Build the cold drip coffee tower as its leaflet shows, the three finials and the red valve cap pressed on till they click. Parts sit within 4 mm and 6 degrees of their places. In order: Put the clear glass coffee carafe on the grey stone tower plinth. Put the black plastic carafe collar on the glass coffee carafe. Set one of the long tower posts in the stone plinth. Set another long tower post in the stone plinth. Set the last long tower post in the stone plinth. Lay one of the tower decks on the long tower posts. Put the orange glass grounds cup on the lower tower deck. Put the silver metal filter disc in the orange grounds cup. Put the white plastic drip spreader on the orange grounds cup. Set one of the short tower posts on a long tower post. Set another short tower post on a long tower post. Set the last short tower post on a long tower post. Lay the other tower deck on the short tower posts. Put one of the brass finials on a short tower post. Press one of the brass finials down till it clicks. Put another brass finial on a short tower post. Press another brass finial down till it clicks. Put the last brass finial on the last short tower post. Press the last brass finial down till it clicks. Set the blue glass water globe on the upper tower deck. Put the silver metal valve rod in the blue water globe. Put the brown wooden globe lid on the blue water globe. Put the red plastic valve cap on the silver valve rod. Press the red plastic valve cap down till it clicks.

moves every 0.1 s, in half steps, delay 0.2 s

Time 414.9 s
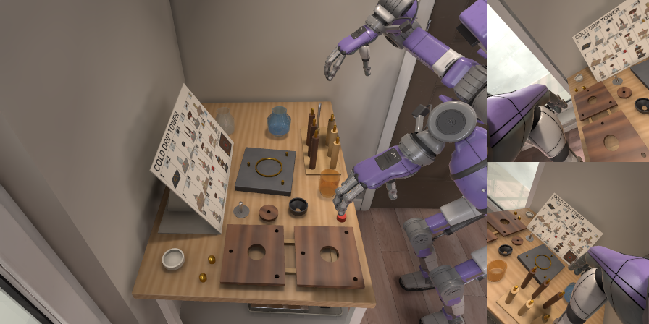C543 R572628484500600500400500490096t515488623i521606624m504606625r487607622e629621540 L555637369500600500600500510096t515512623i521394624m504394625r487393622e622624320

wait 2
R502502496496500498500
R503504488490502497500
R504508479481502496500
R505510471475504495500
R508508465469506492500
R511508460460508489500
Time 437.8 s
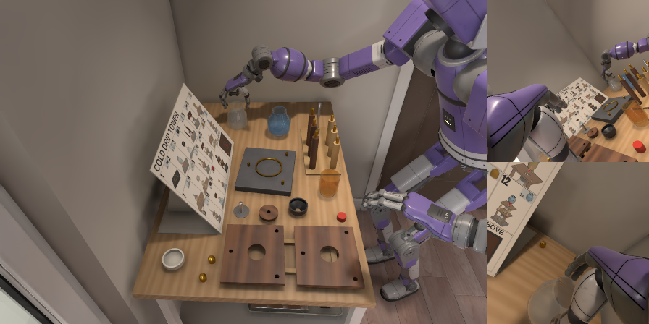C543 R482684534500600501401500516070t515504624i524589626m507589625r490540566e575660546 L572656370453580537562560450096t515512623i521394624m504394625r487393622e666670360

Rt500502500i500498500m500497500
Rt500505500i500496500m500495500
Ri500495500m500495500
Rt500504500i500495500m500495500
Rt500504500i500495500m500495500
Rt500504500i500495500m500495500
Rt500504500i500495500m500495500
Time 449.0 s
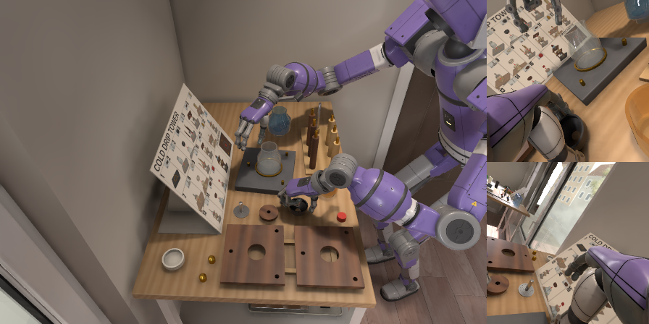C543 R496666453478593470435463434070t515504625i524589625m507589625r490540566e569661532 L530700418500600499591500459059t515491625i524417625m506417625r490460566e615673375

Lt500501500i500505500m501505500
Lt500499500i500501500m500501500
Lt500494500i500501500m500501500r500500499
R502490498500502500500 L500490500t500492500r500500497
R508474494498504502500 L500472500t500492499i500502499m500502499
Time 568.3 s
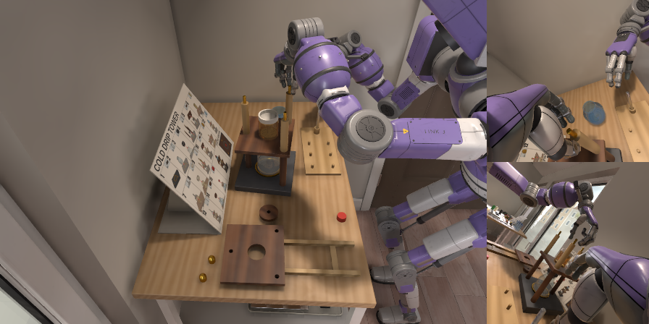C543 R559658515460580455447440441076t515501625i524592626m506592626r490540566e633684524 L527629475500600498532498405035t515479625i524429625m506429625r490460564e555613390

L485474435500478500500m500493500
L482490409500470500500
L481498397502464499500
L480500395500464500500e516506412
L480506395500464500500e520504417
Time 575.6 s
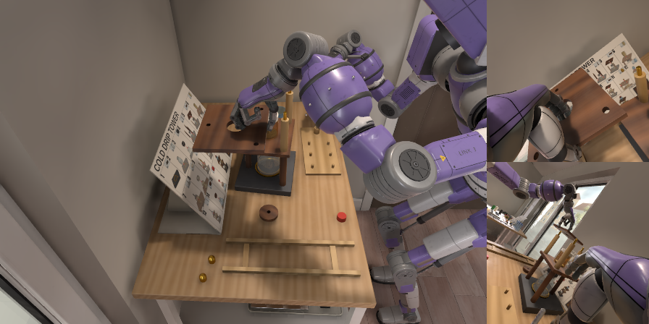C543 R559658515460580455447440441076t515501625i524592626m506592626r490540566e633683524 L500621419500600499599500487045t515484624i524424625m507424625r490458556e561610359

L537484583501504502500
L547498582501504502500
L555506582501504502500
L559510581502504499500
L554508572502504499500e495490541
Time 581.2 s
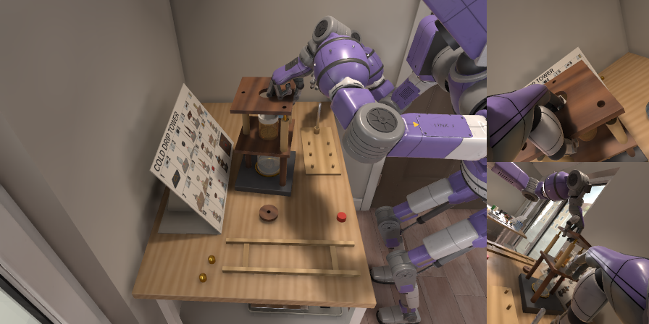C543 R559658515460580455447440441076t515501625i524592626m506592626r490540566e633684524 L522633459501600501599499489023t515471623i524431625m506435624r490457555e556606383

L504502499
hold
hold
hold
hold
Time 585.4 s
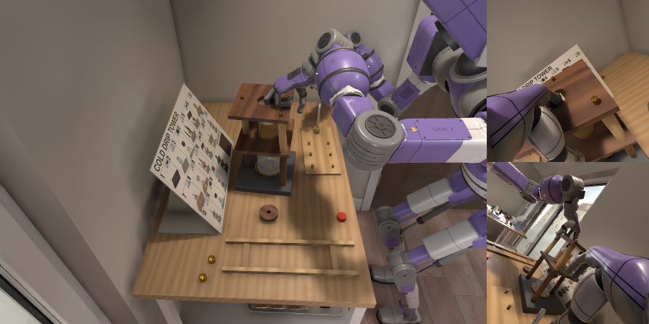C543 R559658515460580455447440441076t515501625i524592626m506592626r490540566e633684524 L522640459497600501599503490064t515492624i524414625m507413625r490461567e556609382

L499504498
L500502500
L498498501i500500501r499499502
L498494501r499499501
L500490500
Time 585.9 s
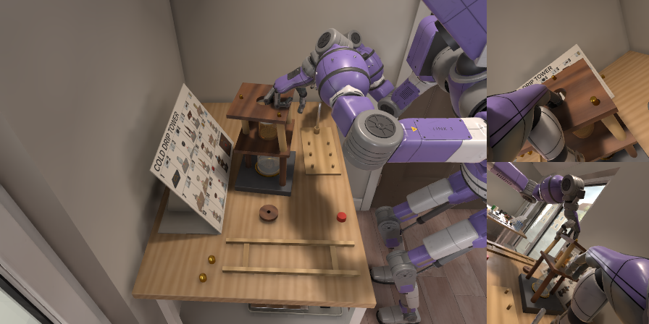C543 R559658515460580455447440441076t515501625i524592626m506592626r490540566e633684524 L523640459497600500599503490064t515493624i524413625m507413625r490459571e556609382

L500488500r500501495
L500488500
L500488500r501501496
L500486500
L500486500
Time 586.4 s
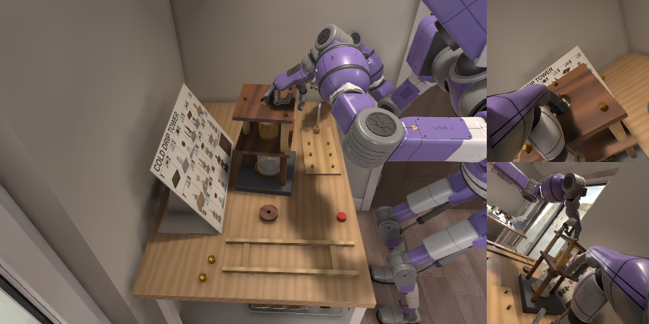C543 R559658515460580455447440441076t515501625i524592626m506592626r490540566e633684524 L522637459498600501599502490064t515493624i524413626m507413625r490460567e556608382

L500486500
L500484500
L500482500
L500480500
L500480500
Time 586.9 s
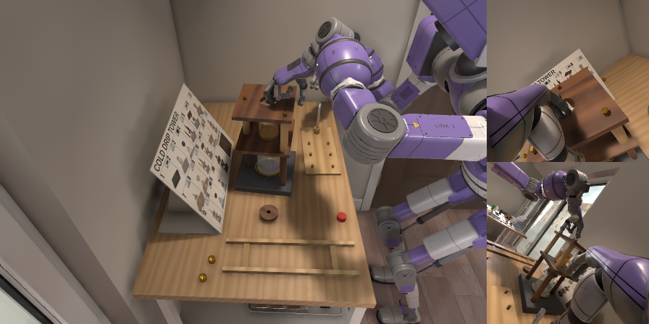C543 R559658515460580455447440441076t515501625i524592626m506592626r490540566e633684524 L522633459498600501599502490064t515493624i524413626m507413625r490460567e556606383

L500484500
L500490500
hold
hold
hold
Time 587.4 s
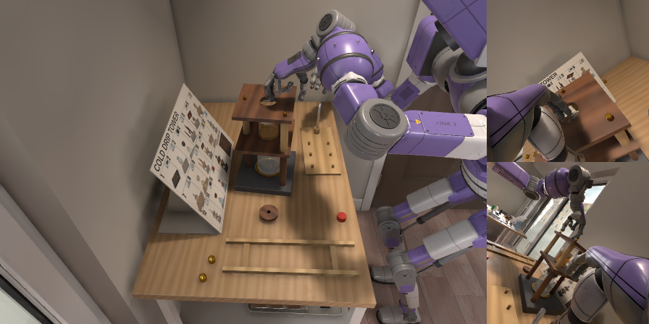C543 R559658515460580455447440441076t515501625i524592626m506592626r490540566e633684524 L522629459498600501599502490064t515493624i524413626m507413625r490460566e556603383

Le498508501
Le495534512
Le493556525
Le495562526
Le498564530
Le501552531
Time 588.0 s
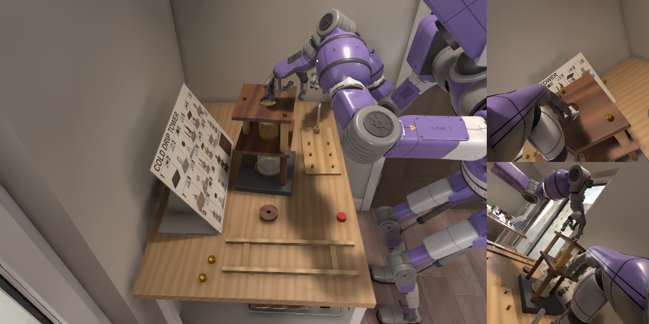C543 R559658515460580455447440441076t515501625i524592626m506592626r490540566e633683524 L522628459498600501599502489064t515493624i524413626m507413625r490460566e555610386

Le502532520
hold
hold
L500498500
L500482500e499480496
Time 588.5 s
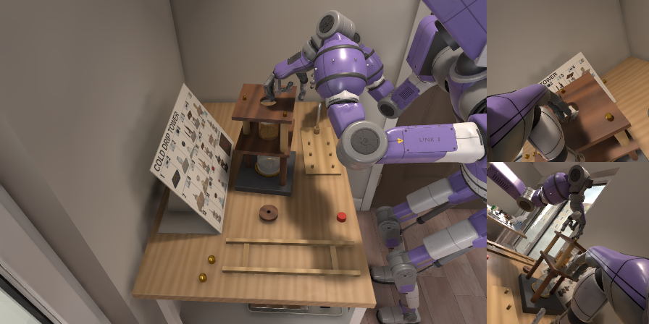C543 R559658515460580455447440441076t515501625i524592626m506592626r490540566e633684524 L522629459498600501599502490064t515493624i524413626m507413625r490460566e555621392

L500464500e498456494
L504450491501504502500e499442484
L508444477501506504500e503438460
L514440454505512509500e507442431
L521442436507518510500e512462413
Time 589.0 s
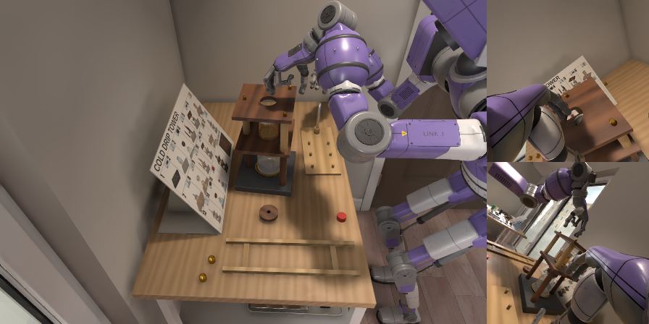C543 R559658516460580455447440441076t515501625i524592626m506592626r490540566e633684524 L523622458497600501599503488064t515493624i524413626m507413625r490460566e555613390

L525440422508520512500
L526440417508520514500
L526444417508522514500
L525448416510522512500
L525458416508522512500
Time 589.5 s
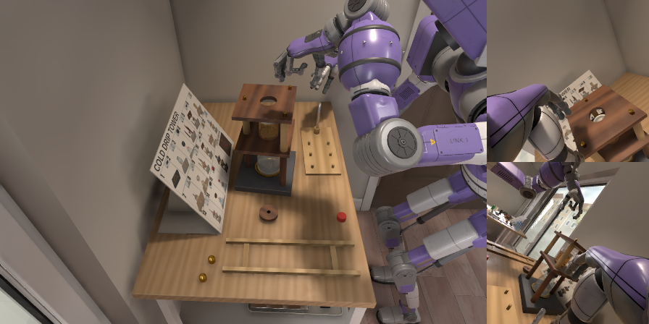C543 R559658515460580455447440441076t515501625i524592626m506592626r490540566e633684524 L528605440486599508595515474064t515493624i524413626m507413625r490460566e559604368

L525466416508522514500
L525480414508522514500
L527492413508522514500
L525506416508522512500
L524518416508522512500
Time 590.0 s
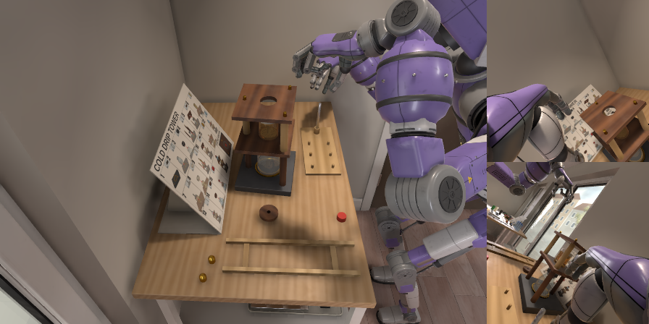C543 R559658515460580455447440441076t515501625i524592626m506592626r490540566e633684524 L535594417475595520584531456064t515493624i524413626m507413625r490460566e569610344

L522530417510522512500
L523538421510522512500
L520538434507518510500
L517538443505516509500e586544465
L515538450505514509500e546568495
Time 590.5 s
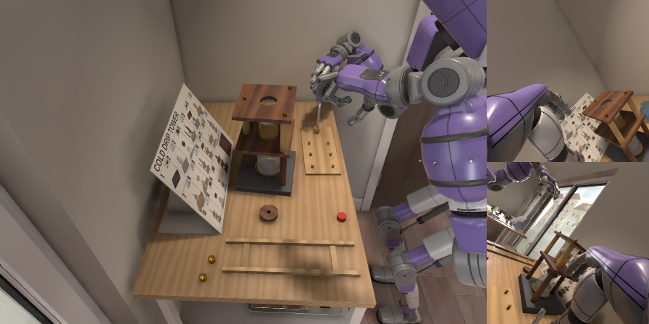C543 R559658515460580455447440441076t515501625i524592626m506592626r490540566e633684524 L542600395469589534568546443064t515493624i524413626m507413625r490460566e594626323

L515546444505514509500e517600522
L516558433507516508500e515614537
L518572432507516508500e524610545
L517580443504514507500
L512590457501512504500
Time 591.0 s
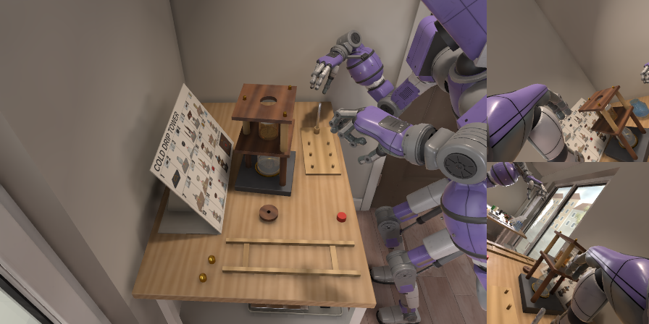C543 R559658515460580455447440441076t515501625i524592626m506592626r490540566e633684524 L546611380465583544554556437064t515493624i524413626m507413625r490460566e607648323

L507598473501508502500
L502600487
L500602494499502498500
L500598500
L500584500
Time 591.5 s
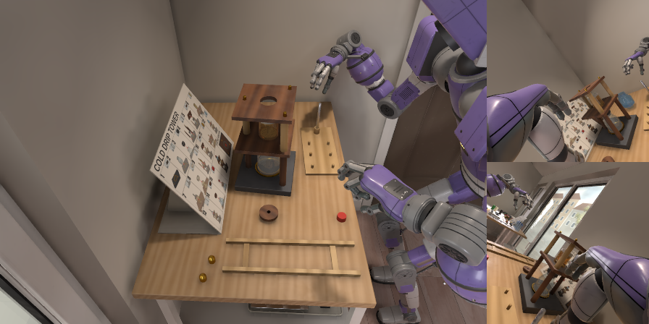C543 R559658515460580455447440441076t515501625i524592626m506592626r490540566e633684524 L549635369465579550545561435064t515493624i524413626m507413625r490460566e617671336

L500566500
L500548500e516520527
L500530500
hold
hold
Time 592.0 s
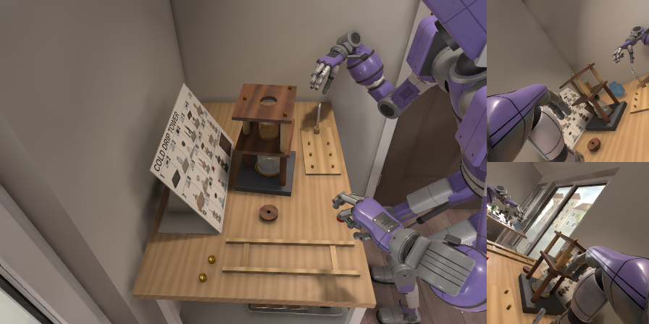C543 R559658515460580455447440441076t515501625i524592626m506592626r490540566e633684524 L549656369465579550545561434064t515493624i524413626m507413625r490460566e626681346

hold
hold
B501500500
B508500500
B521500499
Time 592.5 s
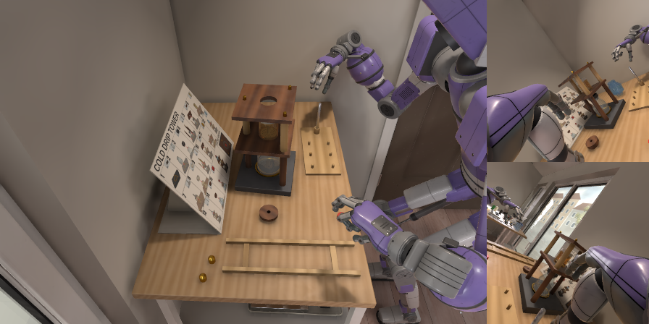C543 R559658515460580455447440441076t515501625i524592626m506592626r490540566e633684524 L549658369466580550545560434064t515493624i524413626m507413625r490460566e626681346

B536500499
B549500499
B555500499
L496502501 B555499498
B551499498
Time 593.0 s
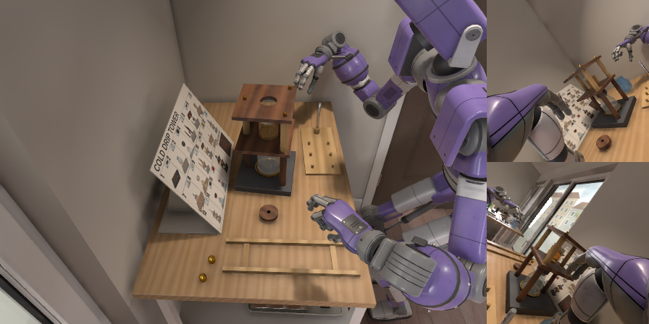C543 R542658517460580456446440441076t515501625i524592626m506592626r490540566e619684525 L532658371466580550545560434064t515493624i524413626m507413625r490460566e612681347

B540500499
B525500500
L508498498 B510500500
hold
hold
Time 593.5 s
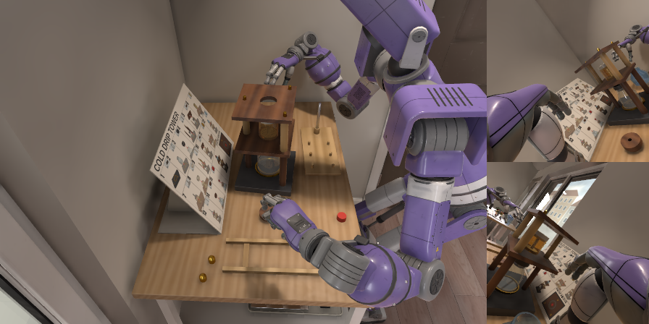C543 R519658519460580456446440441076t515501625i524592626m506592626r490540566e595684527 L509658373466580550545560434064t515493624i524413626m507413625r490460566e587681349

hold
hold
hold
hold
R486502502501504498500t500502500i500498500m500498500
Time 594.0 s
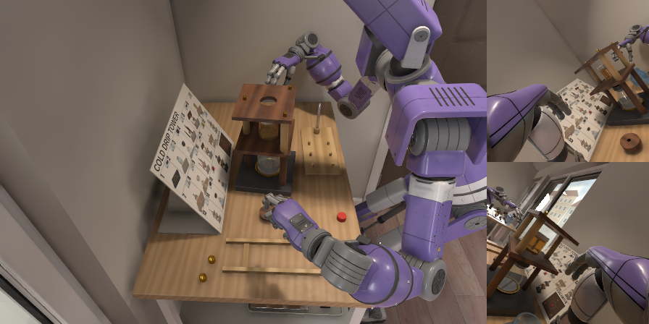C543 R521658519459580456446440441076t515501625i524592626m506592626r490540566e595684527 L510658373466580550545560434064t515493624i524413626m507413625r490460566e587681349

R468504505504510493500t500507500i500493500m500492500
R454506505507514488500t500511500i500489500m500489500
R440508508508518485500t500511500i500489500m501488500
R428512509509522483500t500510500i500489500m501488500
R418512512509524481500t500510500i500490500m500494500e451478517
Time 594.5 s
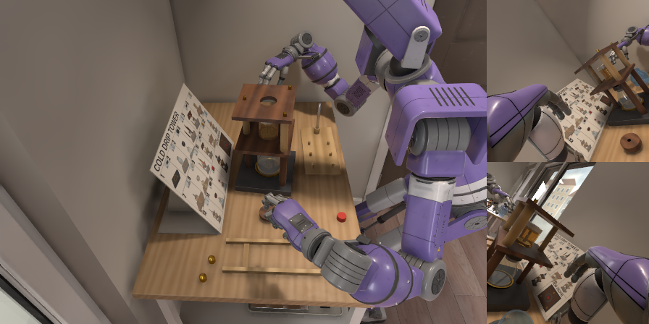C543 R513659520462584462437446444059t515509625i524583626m506583626r490540566e592682529 L510658373466580550545560434064t515493624i524413626m507413625r490460566e587681349

R412512512511526480500t500509500i500494500m500494500e441474513
R412514512511526480500t500500499m500497499e439472512
R412514512513528480500t500504499i499496499m500494499r500500498e436468509
R410512512513528480500t500499500i500499500m500499500r500499500
R410512512511526480500t500505500i500498500m500498500r500500499
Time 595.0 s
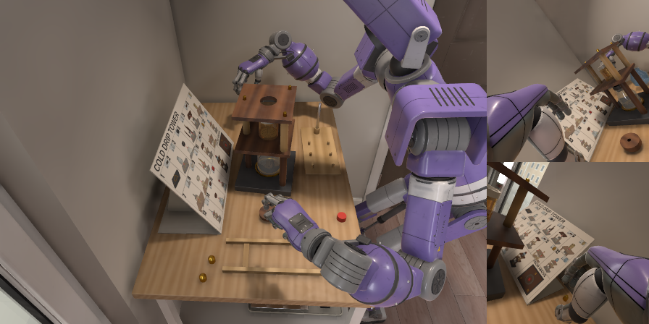C543 R490664524473594477417465456038t515520624i524572626m507572625r490540566e578675534 L510658373466580550545560434064t515493624i524413626m507413625r490460566e587681349

R412514512511526480500t500501500i500501500m500501500r500500501
R410514512513528481500t500501500
R409514510513526481500
R414518505509524483500
R420526497508522485500
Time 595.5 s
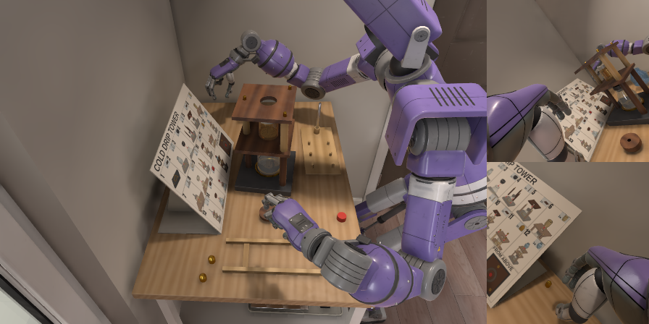C543 R466668528489599493404487476033t515522624i523571625m506571625r490540566e558664533 L510658373466580550545560434064t515493624i524413626m507413625r490460566e587681349

R425538481507516489500
R435548465507510494500
R448552457
R457554454
R470548463
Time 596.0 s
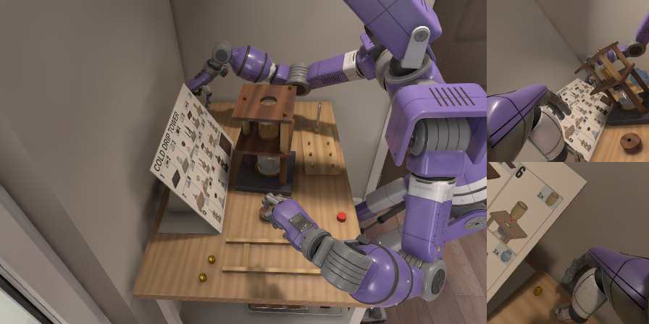C543 R449676525500600499401500490034t515522624i523571625m506571625r490540566e541653523 L510658373466580550545560434064t515493624i524413626m507413625r490460566e587681349

R481542472
R490536486500500500500
R496532495
R499516498
hold
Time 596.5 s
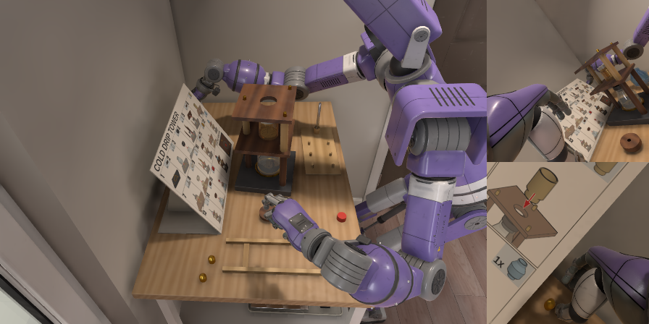C543 R441689517500600500400500490034t515522624i523571625m506571625r490540566e537652515 L510658373466580550545560434064t515493624i524413626m507413625r490460566e587681349

hold
R500516500
R502534499
R502544499
R502546499
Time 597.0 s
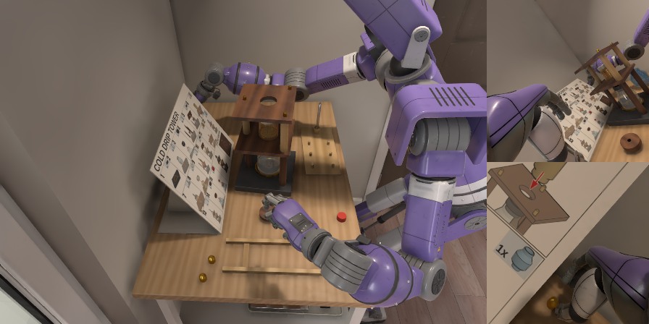C543 R441693517500600500400500490034t515522624i523571625m506571625r490540566e538653515 L510658373466580550545560434064t515493624i524413626m507413625r490460566e587681349

R500538500
R500530500
R500514500501500502500
hold
hold
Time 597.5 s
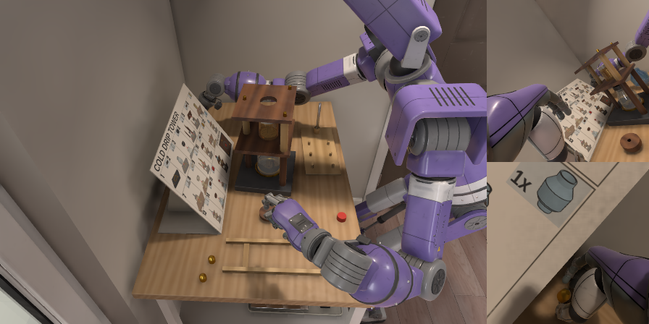C543 R441703517500600500400500490034t515522624i523571625m506571625r490540566e538656513 L510658373466580550545560434064t515493624i524413626m507413625r490460566e587681349

Rt500502500i500498500m500498500
Rt500504500i500496500m500495500
Rt500504500i500496500
Rt500504500i500496500m500495500
Rt500504500i500496500m500495500
Ri500496500m500495500
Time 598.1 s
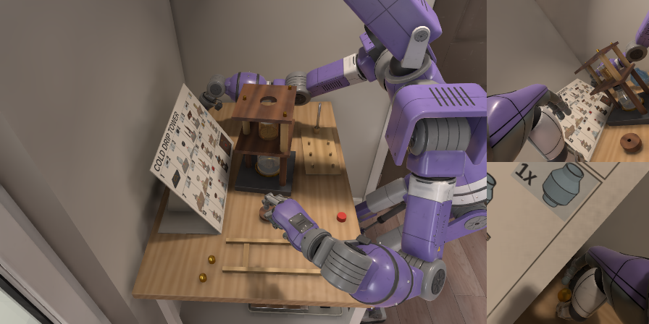C543 R441703517500600500400500490027t515525624i523568625m506567625r490540566e539656513 L510658373466580550545560434064t515493624i524413626m507413625r490460566e587681349

Rt500504500i500496500m500495500
Rt500504500i500496500m500495500
Rt500504500i500496500m500495500
Rt500499500i500495500m500500499
Ri500495500m500501499
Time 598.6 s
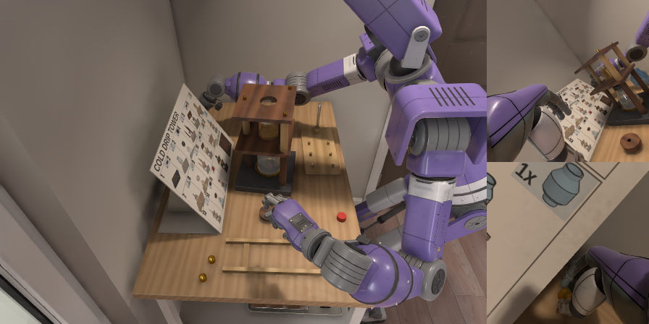C543 R441703517500600500400500490016t515530624i523562625m506561626r490540566e539656513 L510658373466580550545560434064t515493624i524413626m507413625r490460566e587681349

Rt500503499i500500499m500498499
R500498500t500508498i500500499m500496499r500500498
R500482500r500500497
R500462500t500506499
R502440501r500500497
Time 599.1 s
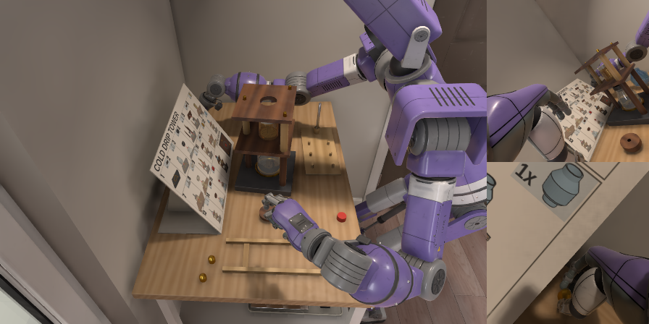C543 R441703517500600500400500490015t515530624i524559625m507560625r490540566e539656513 L510658373466580550545560434064t515493624i524413626m507413625r490460566e587681349

R506426507r500501498
R513416517r500501498
R525414528
R537420539
R544424543500498500500
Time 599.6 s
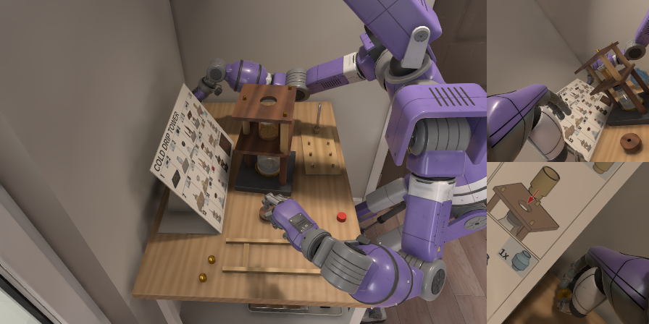C543 R443686518499600500400499490013t515531624i524560625m507560625r490541561e539654517 L510658373466580550545560434064t515493624i524413626m507413625r490460566e587681349

R547424526500494500500
R545428497499492498500
R543424468499490498500
R539424449499488498500
R538422439499486498500
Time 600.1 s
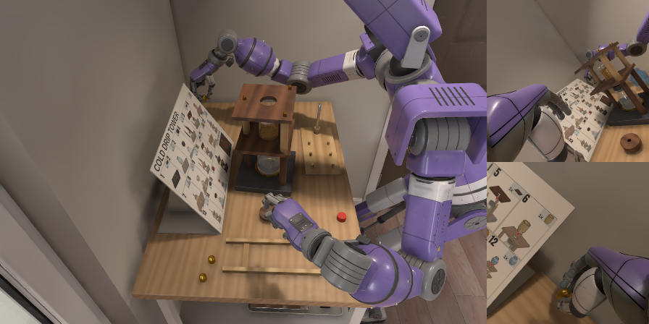C543 R455665525499600501401499487013t515531624i524560625m507560625r490541561e543652526 L510658373466580550545560434064t515493624i524413626m507413625r490460566e587681349

R539422434499486498500
R539424434499486498500
R540428432499484498500e483466499
R541430427499484498500e488456516
R545438426498484499500e492450523
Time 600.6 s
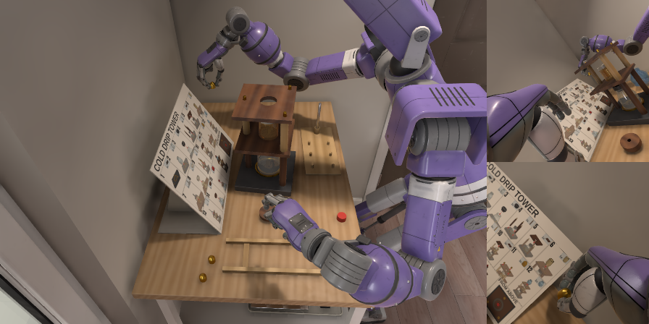C543 R466643509499600501403499475013t515531624i524560625m507560625r490541561e539648524 L510658373466580550545560434064t515493624i524413626m507413625r490460566e587681349

R548448423498482499500e494450521
R548452417498482499500e495450518
R551462412499482498500t501505499m499495499e493450512
R553468411499480498500e492448509
R552474414498480499500e494448508
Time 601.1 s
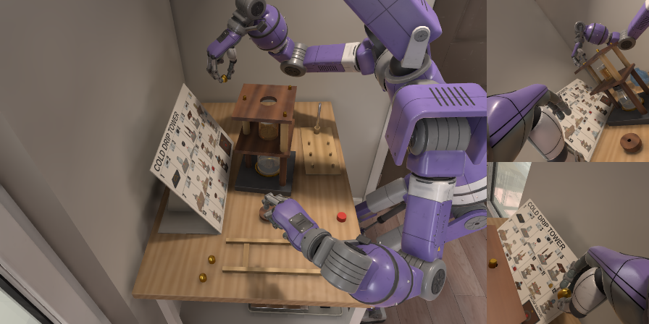C543 R478627489499600501408499460013t515531624i524560625m507560625r490541561e537635529 L510658373466580550545560434064t515493624i524413626m507413625r490460566e587681349

R547478421498484499500e496448507
R536488439498488499500e497458503
R523500458498490499500e502476506
R512514478e504496507
R504524493
